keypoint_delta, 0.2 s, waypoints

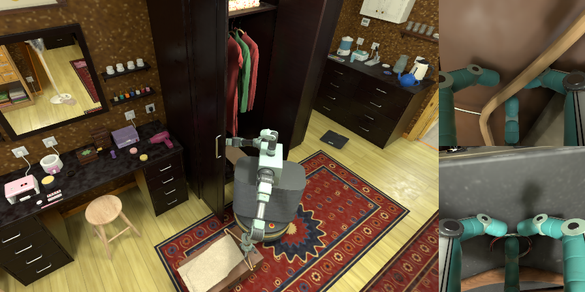R -123 1894 1952, -11 99 7, -99 -12 1, 15, tips 0 -15 132, 14 8 133, -14 8 133. L 229 2094 1011, 5 100 1, -23 2 -97, 29, tips 0 19 133, 22 -13 133, -21 -12 133. Camera 2275, 0 67 75, 100 0 0

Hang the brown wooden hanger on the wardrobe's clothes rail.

R500502500485499500515503500t500513491i483490485m517490485 L500500500507500529494501472t500489491i481511487m518511487
